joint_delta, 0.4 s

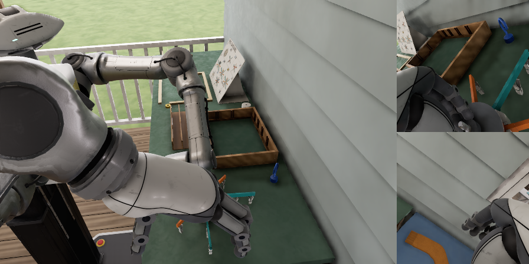R joints 6 97 44 113 99 -99 29, 443 -532 546, 0 0 -100, 100 0 0, 104, tips 9 -10 133, 25 112 135, 7 113 135, -11 113 131. L joints 102 6 -102 81 -95 95 -27, 500 -89 127, 1 2 -100, -50 -86 -2, 21, tips 15 -29 134, 26 -67 135, 7 -66 135, -11 -47 60. Torso joints 773. Base. Camera 451 -730 852, 6 80 -59, 99 -10 -4

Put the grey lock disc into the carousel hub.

L488492491491491492502485t499490498i498508497m500502499r500500500 B500500500
